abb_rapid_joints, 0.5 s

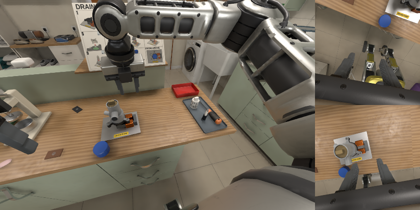R joints 108 22 -92 100 94 -90 82, 445 -40 249, 22 -1 -98, -8 -100 0, 42. L joints 115 60 -82 133 -61 102 -103, 281 200 284, 0 0 -100, -1 -100 0, 57. Torso joints 456. Base. Head -20 44. Camera 117 -28 473, 68 -25 -69, -34 -94 0
T_ROB_R: MoveAbsJ [107.7,21.8,-91.6,99.5,94.4,-90.3,81.9], vmax, fine, tool0;
T_ROB_R: g_MoveTo 42.3;
T_ROB_L: MoveAbsJ [114.7,59.5,-82.2,132.7,-60.7,102.1,-103.3], vmax, fine, tool0;
T_ROB_L: g_MoveTo 57.3;
Set_torso [456.3];
Set_base [0.0,0.0,0.0];
Set_head [-20.1,43.9];

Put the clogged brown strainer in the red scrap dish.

T_ROB_R: MoveAbsJ [104.3,6.5,-93.8,83.2,86.8,-86.4,81.3], vmax, fine, tool0;
T_ROB_L: MoveAbsJ [115.0,59.5,-82.0,132.4,-60.0,102.6,-103.0], vmax, fine, tool0;
Set_base [-0.2,0.0,0.0];
Set_head [-20.0,43.9];
